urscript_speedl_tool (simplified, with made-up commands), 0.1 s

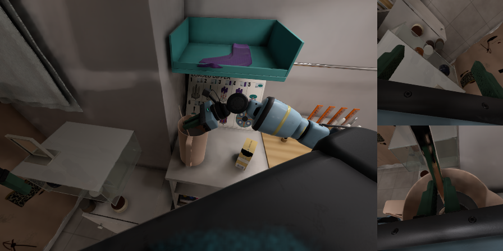R -9 413 413, -85 53 2, 3 2 100, 12. L -454 362 119, 0 100 0, -93 0 -37, 110. Base. Camera 642, 0 71 70, 100 0 0

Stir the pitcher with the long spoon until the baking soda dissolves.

right: speedl(in_tool([-0.086, -0.009, -0.021, 0.02, -0.36, 0.01]), a=5)
right: rq_move(254)
left: speedl(in_tool([0.000, 0.000, 0.000, 0.00, 0.00, 0.00]), a=5)
left: rq_move(0)
set_base([0.000, 0.000, 0.00])
